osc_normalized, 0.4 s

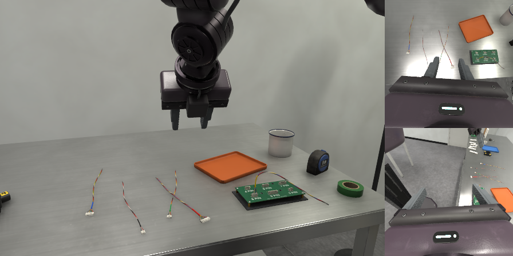R 407 -112 272, -25 88 -41, 93 33 15, 110. L 486 339 240, 64 -3 -77, -4 -100 0, 45. Camera -41 435 393, 94 -18 -29, -19 -98 0

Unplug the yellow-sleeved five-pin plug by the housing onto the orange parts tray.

[-0.003, 0.001, 0.001, 0.000, 0.000, 0.000, -1.00, 0.031, -0.201, -0.158, -0.007, 0.041, 0.048, 0.18]
